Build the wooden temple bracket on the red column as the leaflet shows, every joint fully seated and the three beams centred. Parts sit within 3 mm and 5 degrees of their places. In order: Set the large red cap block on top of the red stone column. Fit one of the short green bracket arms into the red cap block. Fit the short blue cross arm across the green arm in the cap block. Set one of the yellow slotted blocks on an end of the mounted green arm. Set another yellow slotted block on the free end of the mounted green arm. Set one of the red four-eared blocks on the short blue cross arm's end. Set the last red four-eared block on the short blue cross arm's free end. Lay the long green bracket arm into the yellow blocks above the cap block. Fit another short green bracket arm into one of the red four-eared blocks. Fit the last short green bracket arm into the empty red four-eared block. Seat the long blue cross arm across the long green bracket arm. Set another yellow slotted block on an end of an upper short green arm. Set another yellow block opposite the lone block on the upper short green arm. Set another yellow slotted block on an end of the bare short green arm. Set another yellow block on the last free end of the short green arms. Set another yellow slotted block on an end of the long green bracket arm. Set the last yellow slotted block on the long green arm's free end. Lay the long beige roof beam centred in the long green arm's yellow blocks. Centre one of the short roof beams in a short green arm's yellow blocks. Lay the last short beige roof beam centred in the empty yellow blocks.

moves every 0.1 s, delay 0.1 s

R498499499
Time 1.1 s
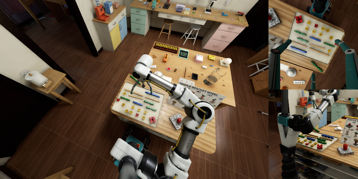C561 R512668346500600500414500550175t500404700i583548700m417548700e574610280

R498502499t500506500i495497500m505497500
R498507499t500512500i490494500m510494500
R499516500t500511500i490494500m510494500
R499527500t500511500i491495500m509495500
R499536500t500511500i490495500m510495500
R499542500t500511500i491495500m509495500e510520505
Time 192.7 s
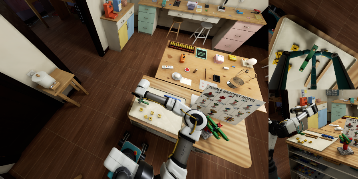C561 R514716338500600500539500592010t500481699i505505698m495505698e575625271

R526486490499503499500
R540481485499506499500
R553477480499508500500e538488468
R561475477499509500500e541486462
R564474476499509500500e540486459
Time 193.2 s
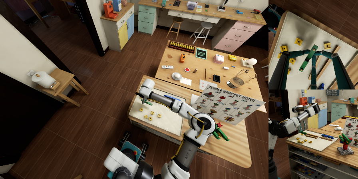C561 R524712334500600500543500590010t500481699i505505698m495505698e583623265

R566474476498509500500
R566474476498509500500
R566475475498509500500
R567474475498509499500
R567474475499509499500e528494457
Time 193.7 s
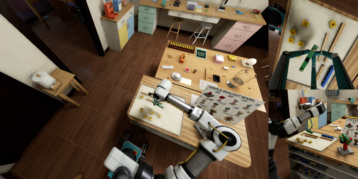C561 R552702325499600498555502584010t500481699i505505698m495505698e601619246

R566474475499509499500i494492497m506493497
R567474476499509499500
R566473476498509500500
R566474475498509500500e518500463
R566474475498509500500e516501465
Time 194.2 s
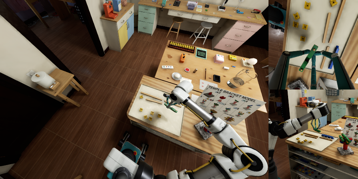C561 R577691314499600497564503576010t500481699i505505698m495505698e609616228

R567474475499509499500e514500465
R567475475499509499500e512501469
R567476476499509499500
R568480476498509500500
R568484475498509500500
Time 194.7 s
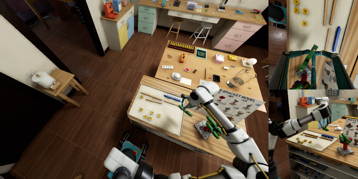C561 R604683306499600496573504568010t500481699i505505698m495505698e614617216

R569490474498509500500e508508481
R570494474499509500500e508510483
R570497474499509499500e506508486
R570498474499510499500e506510492
R571498474499510499500e504508496
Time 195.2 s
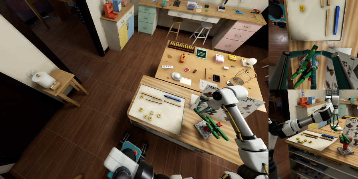C561 R628680297497600494580506560010t500481699i505505698m495505698e616620211

R570498474499510500500
R570498473499509500500
R568500474499509500500
R561504477499508499500
R551509481499507499500e500510518
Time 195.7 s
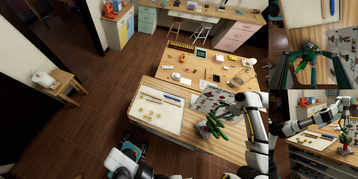C561 R655680287495600493587507549010t500481699i505505698m495505698e617623210

R534517486499505499500e500509514
R520522491
R508523496
R502518498
R499511499i495491497m505493498
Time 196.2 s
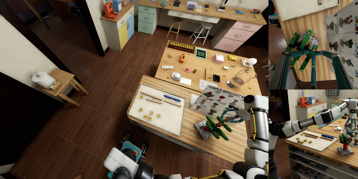C561 R669687282495600492590508543010t500481699i505505698m495505698e617626213

hold
hold
hold
Ri493494496m507494496
hold
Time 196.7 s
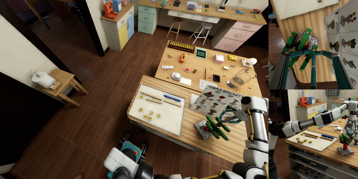C561 R669689282495600492590507543009t500480699i505504698m495505698e618627212

hold
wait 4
R497499499
R497500499499501500500
R497501499
R498502499498501499500
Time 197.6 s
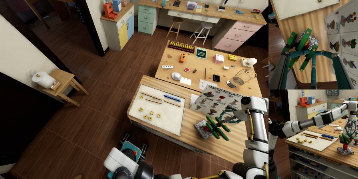C561 R669690282495600492590508542009t500481699i505505697m495505698e618627212

R498503499
R498502499
R498502499
R498503499
R498503499
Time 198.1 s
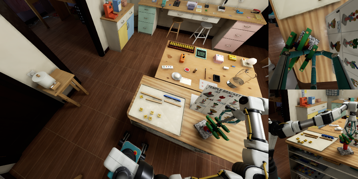C561 R669691281496599491591508542009t500481699i505505697m495505698e618628212

R498502499
hold
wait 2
R498500500
R498501500
R499502500
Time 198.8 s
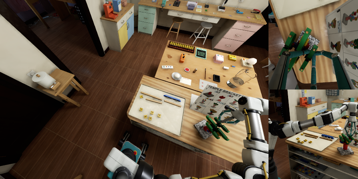C561 R669692281496599491591508542009t500481699i505505697m495505698e618628212

R499501499
R499500498500502501500
R500499498500503501500t500508498i495495498m505495498
Rt500503499i498498499m502498499
R499499499500502500500t500499500i501500500m499500500
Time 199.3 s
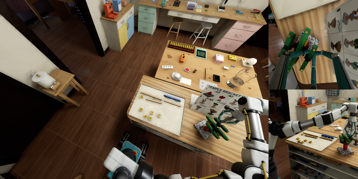C561 R669693281495599491591508540010t500480699i505505698m495505698e618629213

Rt500499500i501501500m499501500
Rt500499500i502501500m498501500
Rt500498500i502501500m498501500
Rt500495500i506503500m493503500
Ri510504501m490504501
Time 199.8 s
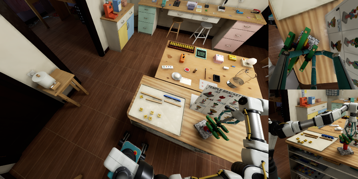C561 R669693281495599491592508539015t500478699i507506698m493506698e618629213

Rt500499500i509504501m491504501
Rt500502500i506502501m494502501
Rt500504500i503501501
R498496499
R498492499501500499500
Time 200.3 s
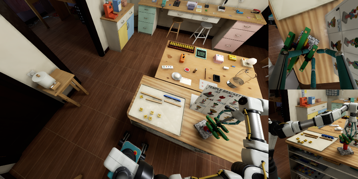C561 R669693281495599491592508539031t500477699i518511699m481511699e618629213

R498482498503500498500i501500500
R497473498506500497500
R497469497508500496500
R497472498508500496500
R497481498
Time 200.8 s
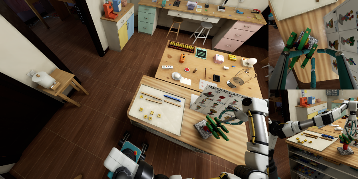C561 R669686281498600497592503539031t500478699i519511699m481511699e619627206

hold
hold
hold
hold
hold
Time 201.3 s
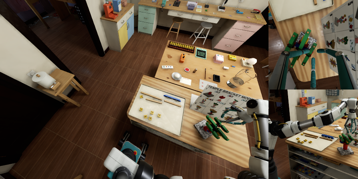C561 R669683281500600500592500539031t500478699i519511699m481511699e619626205

R493498504500499500500t500498500i502501500m498501500e498497506
R487498511500496500500
R475499523500492499500
R464499534500489499500
R454500543500486500500
R448499548500484500500e492495531
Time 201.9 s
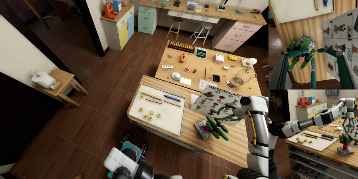C561 R661683290500600500588500548036t500476699i521512700m479512699e617624209

R446499551500483500500e490494536
R445500552500483500500e488496538
R445505551500483500500e488498539
R446510550500483500500e487502540
R448518548500484500500e487504538
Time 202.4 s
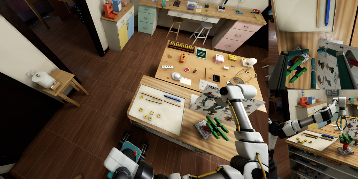C561 R643684308501600499576500565036t500476699i521512700m479512699e614622219

R449524547501485501500
R450530547501485501500
R451533547501485501500
R451534546501485500500e483515542
R451534545501485500500
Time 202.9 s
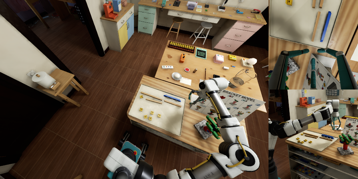C561 R623695328500600500560500580036t500476699i521512700m479512699e608626236

R451535545500485500500
R452535545500485500500
R456534541500486500500
R462533536501488500500e476520536
R472527525501491500500
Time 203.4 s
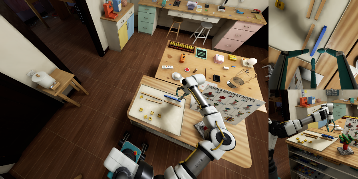C561 R607708343500600499545501589036t500476699i521512700m479512699e602631249

R482520515
R490512507
hold
hold
hold
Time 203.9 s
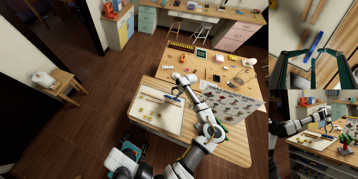C561 R602715349500600500539500592036t500476699i521512700m479512699e598635256

hold
hold
hold
R499498499
R500498499
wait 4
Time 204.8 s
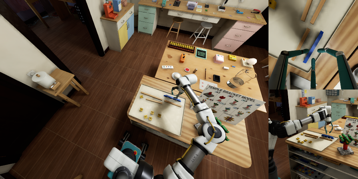C561 R602715349500600500539500592036t500476699i521512700m479512699e598635256

R498503499
R498507499
R498515499
R498521499
R498525499
R498524499
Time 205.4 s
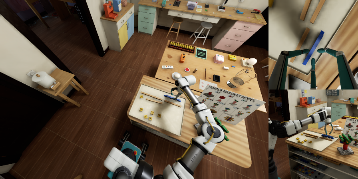C561 R602720349500600500539500592036t500476699i521512700m479512699e598637256

R499518499
R499511499
R499506499
hold
hold
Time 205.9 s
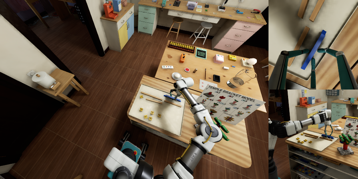C561 R602726348500600500539500592036t500476699i521512700m479512699e599641256

Rt500503500i497499500m502499500
Rt500505500i496498500m503498500
Rt500505500i496497500m503498500
Rt500505500i496497500m503498500
Rt500505500i496497500m503498500
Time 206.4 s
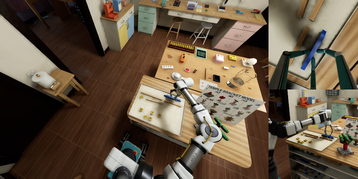C561 R602726349500600500539500592025t500482699i517509700m483510699e599641256

Rt500501500i496498500m503498500
Rt500499500i500500499m504498500
Rm504497500
Ri501500500m504497500
Ri501500501m504497500
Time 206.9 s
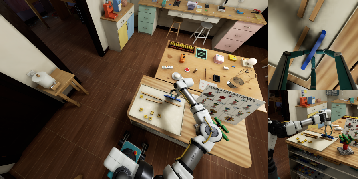C561 R602726349500600500539500592022t500481700i515509699m487508700e599641256

Rt500504499i498499500m502498499
Rt500509497i492496497m506496497
Rt500512496i488493495m510493495
Ri492493497m509492496
Rt500511497i497494499m506491497
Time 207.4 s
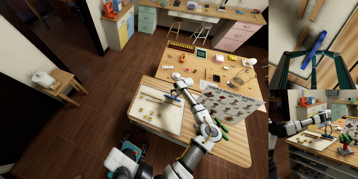C561 R602726349500600500539500592013t500483699i508508697m493508698e599641256

Rt500510497i500494499
Rm503490498
hold
hold
R499495499i500494499m502489498
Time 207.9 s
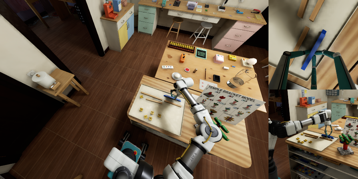C561 R602726349500600500539500592012t500483699i509507697m494507698e599641256

R498491499
R498480499e497491502
R498472499i501494500m501489498e496487502
R499468499
R499471499
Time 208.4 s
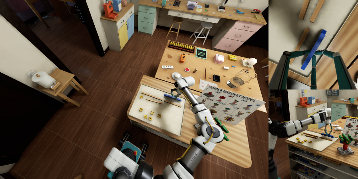C561 R602721348500600500539500592013t500482699i509506698m493506698e598639256

R498481499
R499489500i502494499
hold
R499497500
hold
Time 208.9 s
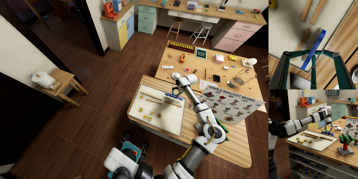C561 R602715348500600500539500592013t500482699i509506697m493506698e598635256

hold
R501493495500498500500
R505487490500497500500
R513474481500494500500
R519464472500492500500
R526454464499489500500e518481469
R529449459499488500500e518478467
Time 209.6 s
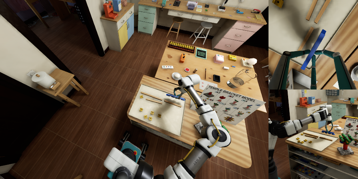C561 R605710344500600500535500594013t500482699i509506697m493506698e601633251

R530447457499487500500e517478465
R530446456499487500500e516481465
R531448455499487500500e515484466
R532450454498487500500e513486466
R534459451498486501500e514490465
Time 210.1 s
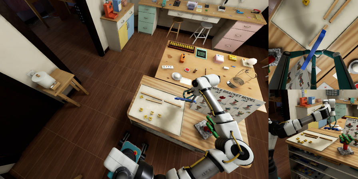C561 R617690328500600499519500598013t500482699i509506697m493506698e608624236

R537470448498484501500e515494463
R540482444498483500500
R542490442498482500500t500513496m500490498
R543496440498482500500
R543498439499482500500
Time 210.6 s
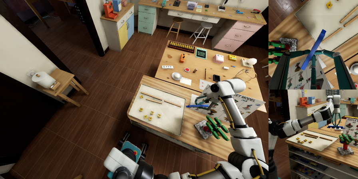C561 R631679309500600498498502600013t500482699i509506697m493506698e614622221

R544498439499482500500e514513454
R544498439499482499500e512511457
R543498440498482499500e508509459
R541501443498483499500
R535505450498485500500
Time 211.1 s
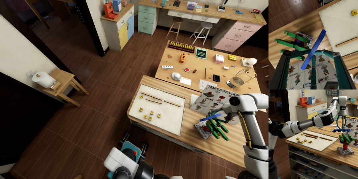C561 R650679284501600496472504596013t500482699i509506697m493506698e620627199

R527509461499488500500
R516512475
R508512486
hold
hold
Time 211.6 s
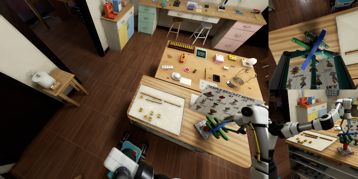C561 R659683272501600495460505592013t500482699i509506697m493506698e621631193

hold
R498499500500500499500
hold
hold
hold
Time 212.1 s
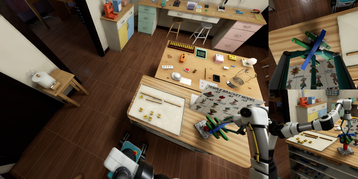C561 R659684271502600495460505591013t500482699i509506697m493506698e621631192

R498500499
R498502499500500501500
R498504499
R499506500
R499508500
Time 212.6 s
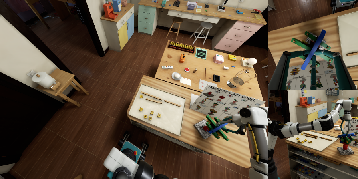C561 R659685271501600495460505591013t500482699i509506697m493506698e621632192

R499509500
R498509500
R498507499
R498504499
hold
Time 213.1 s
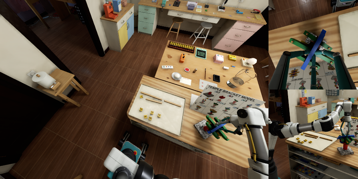C561 R659689271501600495460505591013t500482699i509506697m493506698e621633191

R498500500
hold
hold
R499499499
R499498499
hold
hold
R498498500
R498498501
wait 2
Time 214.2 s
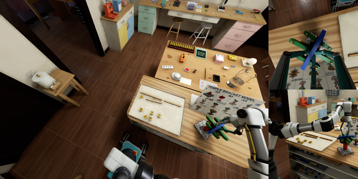C561 R659689271501600495460505591013t500482699i509506697m493506698e621633191

R498499500
hold
R498500499
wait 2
R499499498
hold
R500498498
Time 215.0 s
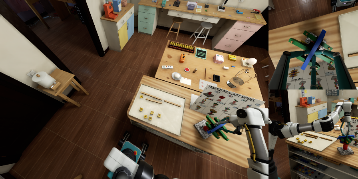C561 R659689271501600495460505591013t500482699i509506697m493506698e621633191

hold
R498498500
R497498502
hold
R497499502
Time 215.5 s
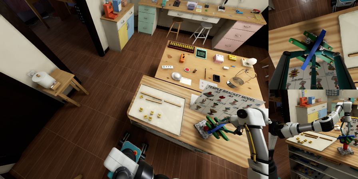C561 R659689271501600495460505591013t500482699i509506697m493506698e621633191

R498499500
R499500499
hold
hold
R499499498
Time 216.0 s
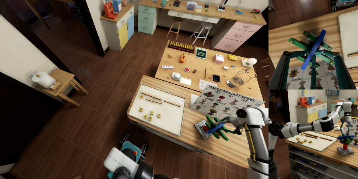C561 R659689271501600495460505591013t500482699i509506697m493506698e621633191

R500499497
R500498497499500500500
hold
R498499501
R496499503
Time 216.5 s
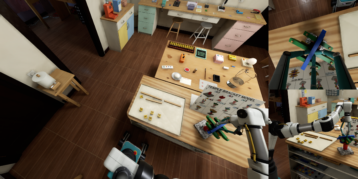C561 R659689271501600495460505591013t500482699i509506697m493506698e621633191

hold
hold
R498499500
R499500498
hold
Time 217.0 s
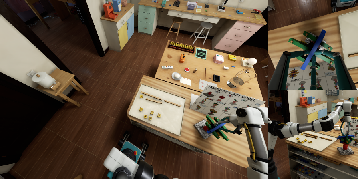C561 R659689271501600494460506591013t500482699i509506697m493506698e621633192

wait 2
R499498499
R499496499
R499493499e499496502
R499489499
R498486499
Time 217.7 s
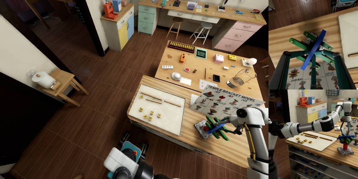C561 R659689271501600494460506591013t500482699i509506697m493506698e621633192

R498486499
R499488500
R499490500
hold
hold
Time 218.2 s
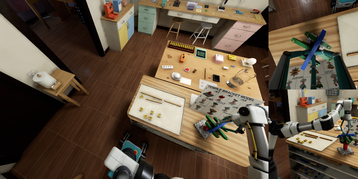C561 R660686272501600494460506591013t500482699i509506697m493506698e622632194

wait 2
R498499500
R497501500500499500500
hold
R498501500
R498502499
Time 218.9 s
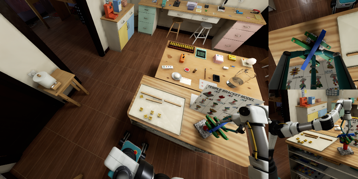C561 R660686272501600494459506591013t500482699i509506697m493506698e622632194

R499504499
R498507499
R499509500
R498509500
R499507500
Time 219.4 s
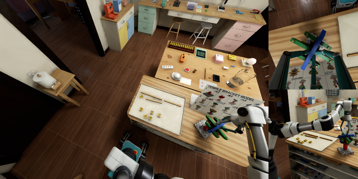C561 R660688272501600494459506591013t500482699i509506697m493506698e622633193

R498504499
hold
R498500499
hold
hold
